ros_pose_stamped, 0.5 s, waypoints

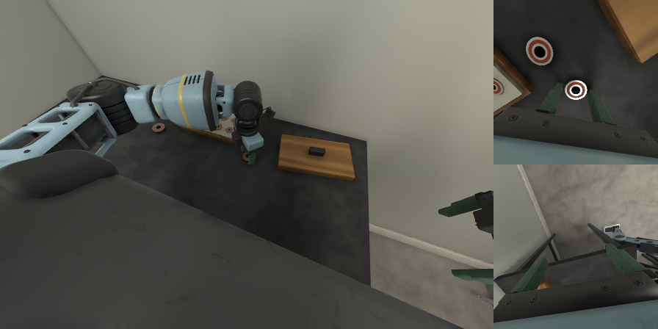R 395 -329 909, -2 0 -100, -100 0 2, 110. L 501 154 802, 0 -1 -100, -67 -74 1, 49. Base. Head 23 57. Camera 192 27 1257, 50 21 -84, 39 -92 0
right_pose: {position: {x: 0.3954, y: -0.3287, z: 0.9091}, orientation: {x: 0.707, y: -0.708, z: -0.005, w: 0.006}}
right_gripper: {position: 0.1100}
left_pose: {position: {x: 0.5007, y: 0.1543, z: 0.8022}, orientation: {x: 0.933, y: -0.361, z: 0.000, w: 0.003}}
left_gripper: {position: 0.0488}
base: {forward: 0.0000, left: 0.0000, turn_left: 0.000}
head: {pan: 0.400, tilt: 0.999}

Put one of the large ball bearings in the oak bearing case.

left_pose: {position: {x: 0.5006, y: 0.1543, z: 0.7994}, orientation: {x: 0.932, y: -0.361, z: 0.000, w: 0.003}}
left_gripper: {position: 0.0438}
base: {forward: -0.0002, left: 0.0000, turn_left: 0.000}
